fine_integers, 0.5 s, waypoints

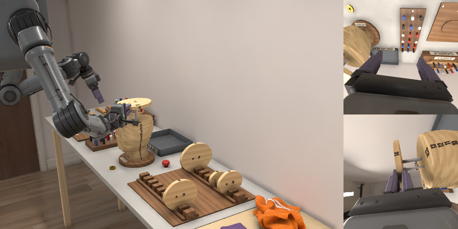R 413 22 270, 58 81 1, 0 0 -100, 13. L 336 300 260, 34 0 -94, 0 100 0, 94. Base. Camera 7 -1783 818, 30 90 -30, 94 -33 -4
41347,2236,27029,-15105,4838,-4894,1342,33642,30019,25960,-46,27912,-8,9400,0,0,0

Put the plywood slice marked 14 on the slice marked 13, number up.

41272,2326,22039,-15178,4841,-4887,2446,33638,30029,25960,-46,27912,-9,9400,7,14,-1
